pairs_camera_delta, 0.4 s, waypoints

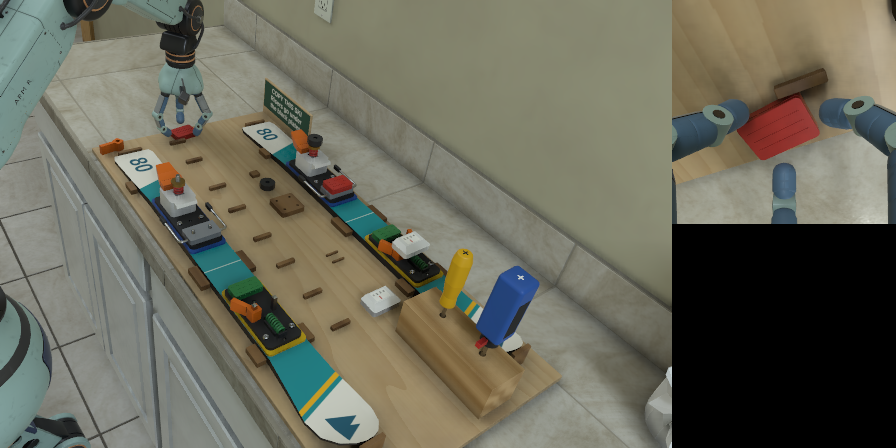R -341 -217 1351, -14 77 62, -96 -27 12, 54, tips 0 -35 146, 30 17 146, -30 18 147. Base. Camera 750, 13 -77 -62

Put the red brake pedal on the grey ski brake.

position x=-1 y=+8 z=+7 grip=+1 thumb thumb_x=+0 thumb_y=+0 thumb_z=+0 index index_x=+0 index_y=+0 index_z=+0 middle middle_x=+0 middle_y=+0 middle_z=+0 | base forward=+0 left=+0 turn_left=+0.0
